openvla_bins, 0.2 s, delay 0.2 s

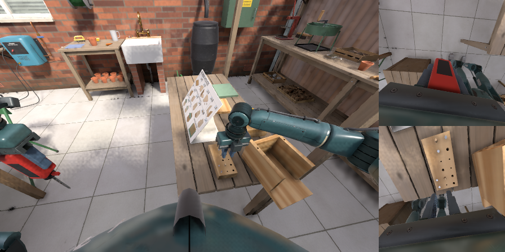R 158 117 562, 0 72 69, 99 -11 11, 24. L -397 97 350, 1 72 69, 100 -1 -1, 42. Base. Head 0 44. Camera 633, 0 -72 -70

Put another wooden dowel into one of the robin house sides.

132 141 145 128 128 128 55 128 128 128 128 128 128 74 128 128 128 128 128
